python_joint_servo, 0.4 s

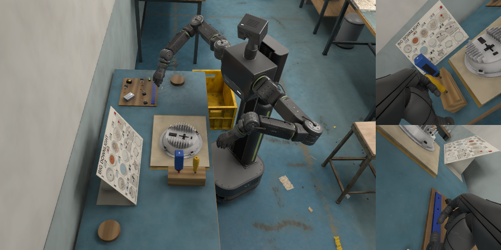R joints 81 100 -106 115 105 -29 -44, 392 -404 40, 12 -3 -99, 75 65 7, 8, tips 15 25 90, 15 54 91, 6 36 62, -8 34 56, -18 33 50. L joints 132 93 -118 127 90 -66 11, 419 327 221, 0 0 -100, -91 42 0, 25, tips 13 -13 105, 13 -65 105, 5 -36 63, -8 -34 55, -18 -33 50. Torso joints 686. Base. Camera 1116 1035 1410, -38 -56 -74, -86 51 5
right.servo_j([1.408, 1.748, -1.850, 2.002, 1.825, -0.502, -0.762])
right.gripper.move(0.008)
right.move_thumb(0.015, 0.025, 0.090)
right.move_index(0.015, 0.054, 0.091)
right.move_middle(0.006, 0.036, 0.062)
right.move_ring(-0.008, 0.034, 0.056)
right.move_little(-0.018, 0.033, 0.050)
left.servo_j([2.312, 1.618, -2.061, 2.209, 1.578, -1.158, 0.194])
left.gripper.move(0.025)
left.move_thumb(0.013, -0.013, 0.105)
left.move_index(0.013, -0.065, 0.105)
left.move_middle(0.005, -0.036, 0.063)
left.move_ring(-0.008, -0.034, 0.055)
left.move_little(-0.018, -0.033, 0.050)
torso.move(0.686)
base.move(0.000, 0.000, 0.000)

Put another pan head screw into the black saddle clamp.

right.servo_j([1.395, 1.802, -1.898, 2.118, 1.185, -0.411, 0.085])
left.servo_j([2.299, 1.616, -2.044, 2.208, 1.581, -1.161, 0.194])
left.move_middle(0.005, -0.036, 0.062)
left.move_ring(-0.009, -0.034, 0.055)
left.move_little(-0.017, -0.033, 0.050)
torso.move(0.685)
